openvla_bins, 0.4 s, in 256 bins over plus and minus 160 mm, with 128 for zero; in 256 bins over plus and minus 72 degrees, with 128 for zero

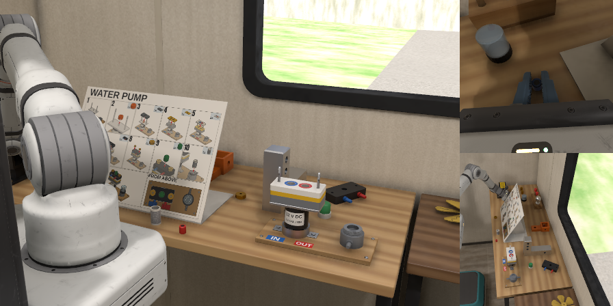R -454 37 1528, 50 33 80, 78 21 -58, 15. Base. Camera 566, 1 -94 -33

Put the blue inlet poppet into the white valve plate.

128 114 123 128 128 128 15 128 128 128
